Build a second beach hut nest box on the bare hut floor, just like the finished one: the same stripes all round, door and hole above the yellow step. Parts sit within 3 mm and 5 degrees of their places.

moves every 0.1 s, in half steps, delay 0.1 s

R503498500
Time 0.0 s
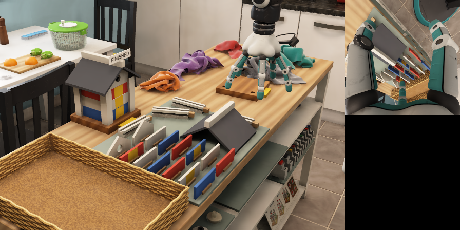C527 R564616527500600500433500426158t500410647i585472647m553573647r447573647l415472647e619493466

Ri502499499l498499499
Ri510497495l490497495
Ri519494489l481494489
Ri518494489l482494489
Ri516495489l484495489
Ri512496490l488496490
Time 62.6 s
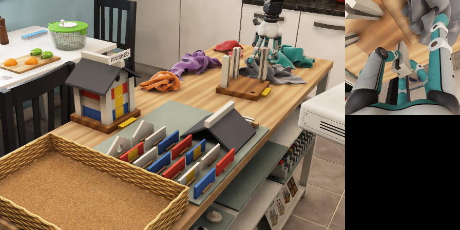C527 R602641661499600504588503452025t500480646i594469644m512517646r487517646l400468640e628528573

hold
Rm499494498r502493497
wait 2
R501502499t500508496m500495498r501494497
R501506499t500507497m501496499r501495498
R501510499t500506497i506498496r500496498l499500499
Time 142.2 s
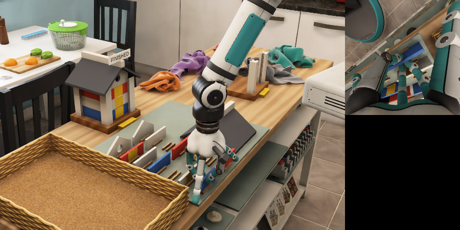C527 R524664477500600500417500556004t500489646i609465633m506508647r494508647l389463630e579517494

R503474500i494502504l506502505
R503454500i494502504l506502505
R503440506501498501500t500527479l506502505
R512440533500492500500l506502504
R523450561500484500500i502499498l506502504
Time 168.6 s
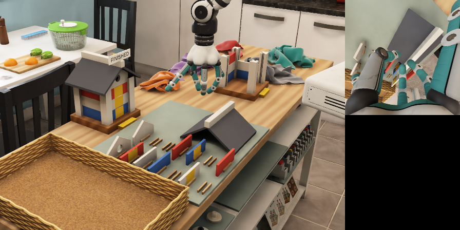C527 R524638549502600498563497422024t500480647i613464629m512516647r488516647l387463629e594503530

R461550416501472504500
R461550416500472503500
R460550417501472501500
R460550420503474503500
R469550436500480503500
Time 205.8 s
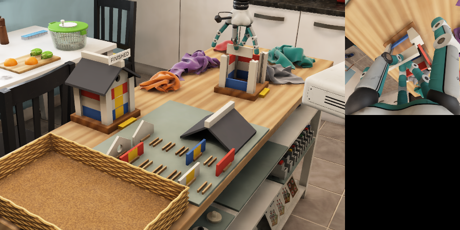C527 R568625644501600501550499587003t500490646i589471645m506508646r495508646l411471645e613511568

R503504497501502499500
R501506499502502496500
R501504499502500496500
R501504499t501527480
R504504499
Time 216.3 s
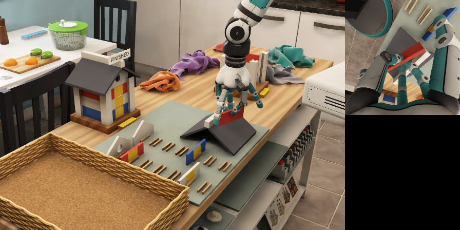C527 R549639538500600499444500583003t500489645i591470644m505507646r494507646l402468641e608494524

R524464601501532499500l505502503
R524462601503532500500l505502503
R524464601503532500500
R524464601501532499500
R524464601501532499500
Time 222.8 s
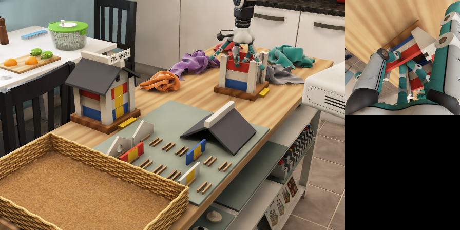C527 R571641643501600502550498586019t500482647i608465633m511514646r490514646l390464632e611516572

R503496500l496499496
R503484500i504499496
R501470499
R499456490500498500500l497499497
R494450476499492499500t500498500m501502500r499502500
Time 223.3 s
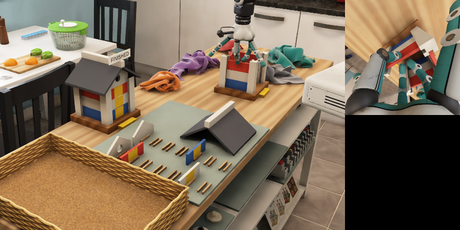C527 R571636642501600502550498587019t500482647i612464630m511515647r490514646l390464632e613513570

R479466443500482497500i501500499
R465488411500472497500
R459496396499466496500
R459498393499466496500
R460498394499466496500
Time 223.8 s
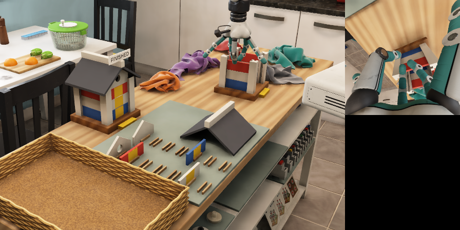C527 R561632617504600502523497597023t500480647i613464629m512516647r489516646l388464630e610505557

R460498394497466497500
R459498396497466497500
R462500396499466496500
R462498396500466497500
R459498396499468499500
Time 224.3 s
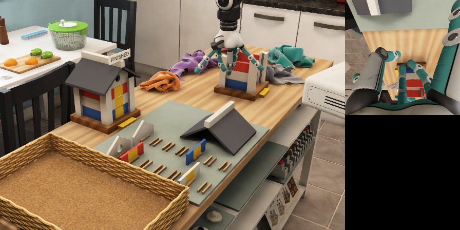C527 R551632591507600504494497600024t500480647i613464629m512516647r489516646l388464630e606500543

R460498394499468496500
R462498396499466496500
R462498396500466497500
R462500396499466499500
R462498396499466499500
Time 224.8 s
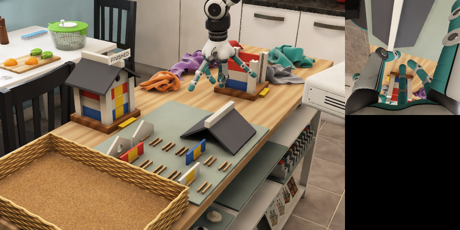C527 R539632562509599507463497593024t500480647i613464629m512516647r489516646l388464630e602498531

R460498397500466497500
R461504399500466497500
R464514402499466496500
R468530412499466496500
R469548421500466497500
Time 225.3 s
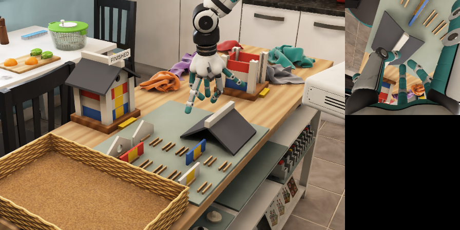C527 R529635535510599510435499576024t500480647i613464629m512516647r489516646l388464630e594501520

R475568430499466499500
R477580439499468499500
R486582453500474500500
R491570467500482500500
R496540484
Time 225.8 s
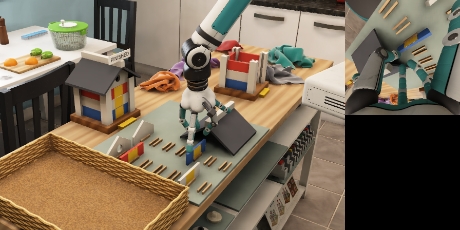C527 R523657520509599513417500556024t500480647i613464629m512516647r489516646l388464630e580513513

R502512496
hold
hold
hold
hold
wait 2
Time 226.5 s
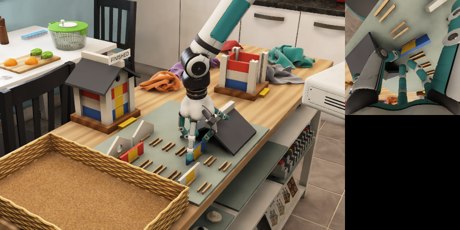C527 R523658520509599513417500556024t500480647i613464629m512516647r489516646l388464630e579514513

hold
R503512503
R503528503t500502500m499499500r500499500l499499499
R504532502t500505500m497496500r502496500
R503526500
R503514500t500505500m497496500r503496500l499500499
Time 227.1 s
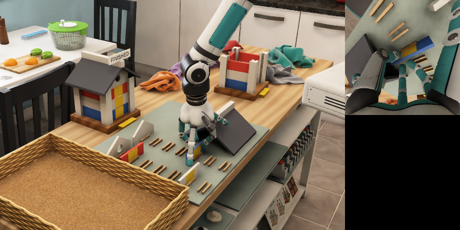C527 R523664521509599513417500556017t500484647i613464629m510514647r490514647l388463630e576518513

Rt500505500m497495500r503496500
Rt500505500m497496500r503496500
Rt500505500m497495500r503496500
Rt500502500m497495500r503496500
Rt500506497i500500501m496495497r503495497
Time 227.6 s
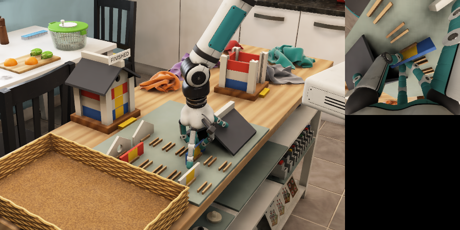C527 R523664521509599513417500556008t500489648i613464629m507510648r492510648l389464631e575519513

Rt500517488i497501503m491487489r509487490l501500501
R503496500t500527479i494502505m485480481r515481482l504501503
R503488500t500529477i494502505m485479480r516479481l507502506
R503476500i494502505m485479481l507502506
R501458499i494502505l506502505
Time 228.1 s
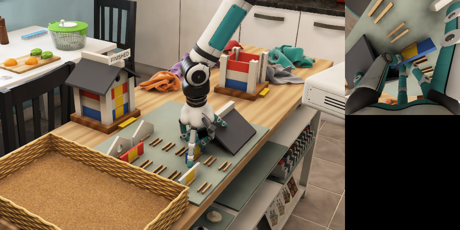C527 R523662521509599513417500556003t500491646i607466634m506508646r494508646l394466636e577517513

R503440500i494502505l505502504
R504430499i494502504
R503428500t500527479i493502504l502501502
R503428500i493502504
R504430504i493502504m485478481
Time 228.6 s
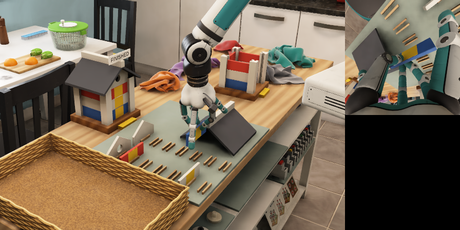C527 R523643521508599513417500556003t500491646i597469641m506508646r494508646l400468640e586507513

R518444527i493502504l501500500
R534460556500498500500i493502503l501500501
R545472579l502501501
R550478590l504501502
R554482595l502501501
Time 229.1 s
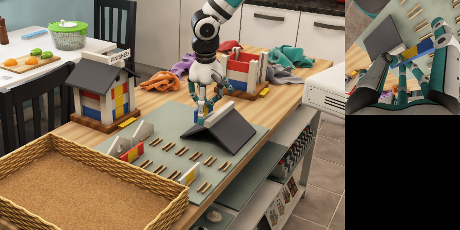C527 R531634536508599513416500555003t500491646i589471645m506508646r494508646l403468641e597499520

R556482593501498499500r514479481l503501502
R556482593l504501502
R554482595
R554482595m486478481r514479482l502500501
R554482592l502501501
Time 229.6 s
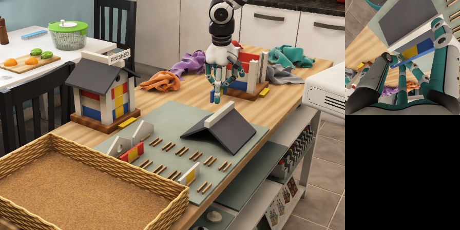C527 R546630562508599513416500554003t500491646i589471645m506508646r494508646l408470644e607495529

R554482592503498500500
R554482595
R554482595
R554482595500498500500
R554482595
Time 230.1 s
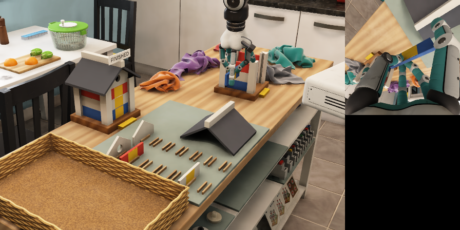C527 R560626588508599513415500553003t500491646i589471645m506508646r494508646l409471645e614493536

R554482595
R554484592
R553486593503498500500
R554488595
R556492593
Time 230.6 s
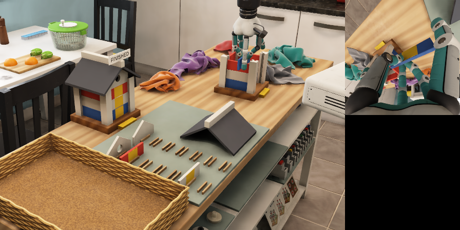C527 R574622614507599513414499552003t500491646i589471645m506508646r494508646l409471645e619495545

R554496595
R554498595501498499500
R554498595
R556498593
R552500589
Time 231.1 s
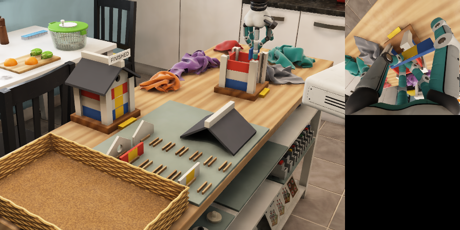C527 R588622641507599513414500551003t500491646i589471645m506508646r494508646l409471645e622501559

R546504578
R530512549
R514518517
R503512500
R500504497
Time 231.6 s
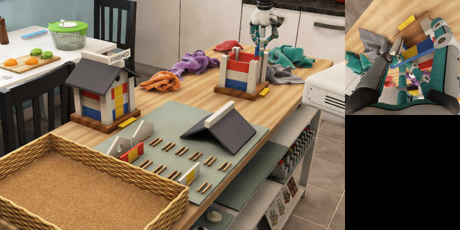C527 R595625652508599514414500551003t500491646i589471645m506508646r494508646l409471645e623506566

hold
hold
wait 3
R500498497
hold
hold
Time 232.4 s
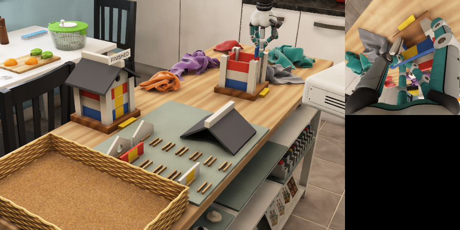C527 R594625652508599514414499551003t500491646i589471645m506508646r494508646l409471645e623506566

hold
R503500497500498503500
R503504497
R504506499503500503500
R504506499
R503502497500500503500r513478482l501500500
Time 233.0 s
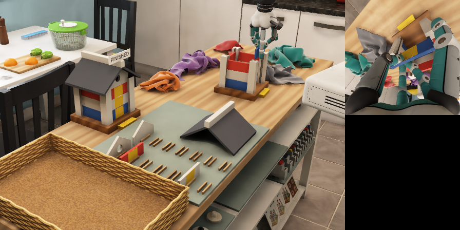C527 R595626652506599515414497550003t500491646i589471645m506508646r494508646l409471645e623505566

R501504499
R501506499
R501508499m487477481l501500500
R501506499
R501504499
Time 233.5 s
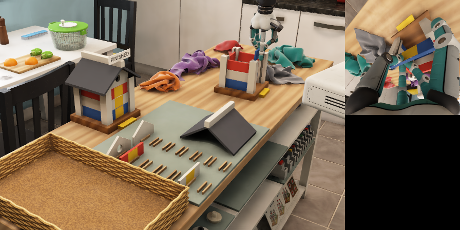C527 R594628652505599514414497550003t500491646i589471645m506508646r494508646l411471645e623506567

hold
hold
hold
R501514499t500523484m489481485r510482486
R503530497501500501500t500518488i500500501m492484489r508485490
R503546497504500507500t500515491m494487491r506488492
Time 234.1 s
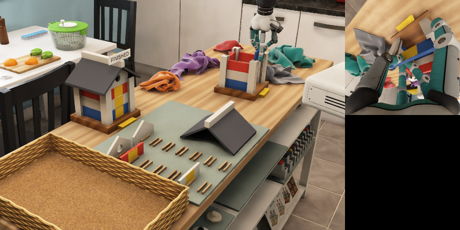C527 R594632652505599515414496550004t500490646i589471645m506508646r494508646l411471645e623508568

R504552499508500514500t500513492m495488492r505489493
R504556499510500516500t500511493m496490494r504490494
R503556497510500516500t500510494r503491495
R501556499507500510500t500509495m497491495
R501558499r502492495
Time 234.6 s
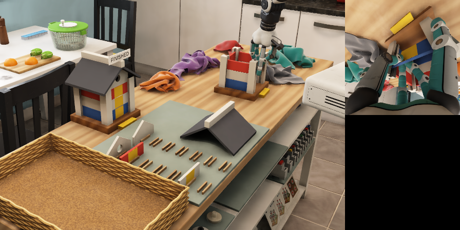C527 R595646652493598521415483550005t500490646i589471646m506509647r493509647l411471645e623512573

R501558499i500500499m497492495
R501554499t500508496r502492496
R501538499
R501522499t500506497i501500500m498494497r502494497
R501508499t500502499m499498499r501498499
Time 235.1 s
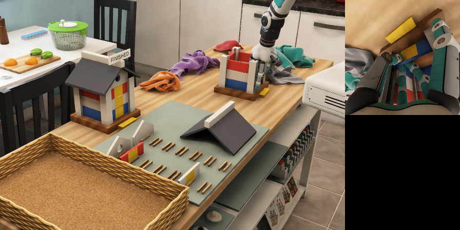C527 R595660652493597522415483550006t500489647i588471645m507509647r493509647l411471645e621519579

Rt500500499i499500501m500501500r500501500
R501500499t500499500r499501500
Ri499500500m500500499
Rt500499499m501500499r499501499
Rt500497499m502502499r498502499
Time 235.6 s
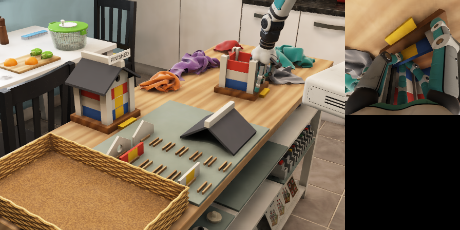C527 R595661652493597522415483550009t500488647i588471646m507510647r492511647l411471645e621519579

Rt500494500i509497496m504505500r496505500l492498496
Ri516495491r497504500l487496492
Ri516495491m502503501l487496492
Rt500499500i513496491l487496491
Ri510497492l491497494
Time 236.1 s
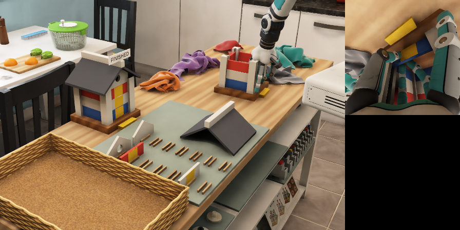C527 R595661652493597522415483550020t500482647i603466637m511515647r489515646l399467638e621519579

Ri507498494l493498495
Ri506498495r501500500l495498496
Rl495498496
R501496499
R501488499
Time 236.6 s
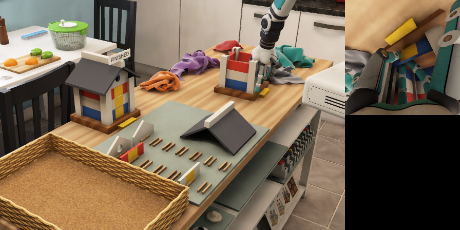C527 R595661652493597522415483550020t500482646i612463630m511515647r490515646l388464630e621519579

R500476497
R500458497
R501440499
R501430499
R501428499
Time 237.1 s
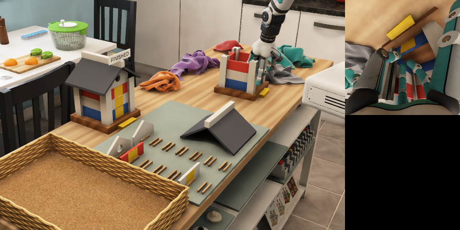C527 R595650652493597522415482550020t500482646i612464630m511515647r490515646l387463629e623512573

R501428499
R500430494t500498500m501501499r499501500
R495440474497500500500
R488454450
R484468422496500501500
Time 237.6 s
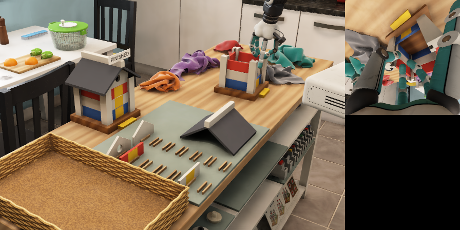C527 R593632646493598521415483550023t500480646i612464630m511515646r489516646l387463629e626502563

R478478402493500501500
R477484395493502501500
R474486395493502501500
R476486393492500500500
R476484393492500500500
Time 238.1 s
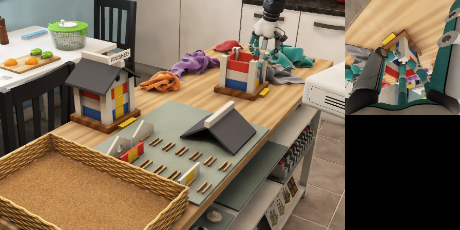C527 R587627621492598516416485551023t500480646i612464630m512516646r489516646l387463629e627493546

R474486395493500501500
R471490397491500503500
R466498400491500503500
R459506401493500501500
R453516404492500500500
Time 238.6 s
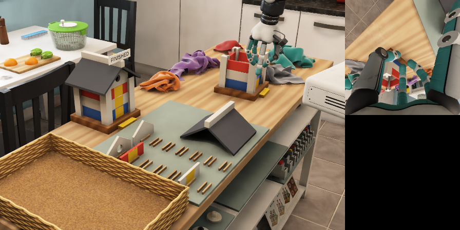C527 R579626593491599510416487553023t500480646i612464630m512516646r489516646l387463629e628488533

R449520408490500501500
R444522410491500503500
R444524410491500503500
R446524408491500503500
R446524408491500503500
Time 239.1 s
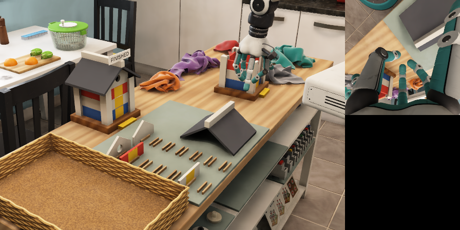C527 R564632568491600504416491554023t500480646i612464630m512516646r489516646l387463629e621489529

R444522410491500503500
R444524410491500503500
R444524410491500503500
R444524410491500503500
R444522410491500503500
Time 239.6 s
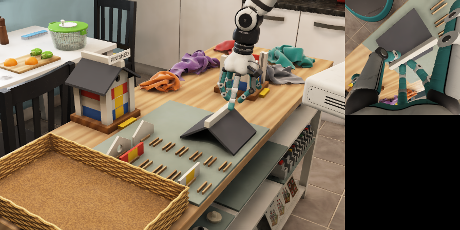C527 R549638543491600498416493554023t500480646i612464630m512516646r489516646l387463629e609493525

R446522408491500503500
R446522408491500503500
R444524410493500501500
R444524410493500501500
R443524408491500503500
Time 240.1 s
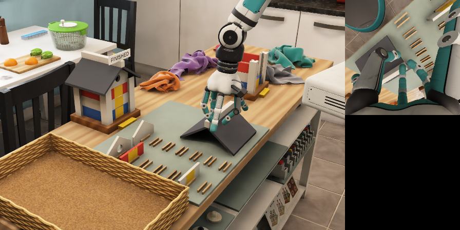C527 R534645518490599492416496555023t500480646i612464630m512516646r489516646l387463629e596499517

R444522410491500503500
R444522410491500503500
R443524408491500503500
R446526411491500503500
R458532430
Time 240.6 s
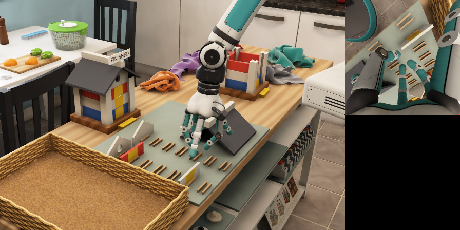C527 R519651492489598485417499555023t500480646i612464630m512516646r489516646l387463629e585509507

R473536454496500501500
R486524477
hold
hold
hold
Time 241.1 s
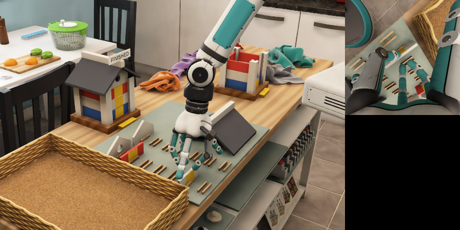C527 R513657484489598483417500555023t500480646i612464630m512516646r489516646l387463629e580514504

hold
hold
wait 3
R504514502
R506528503499502501500t500502500m499500500r500499500
R503532503t500505500m497497500r502496500
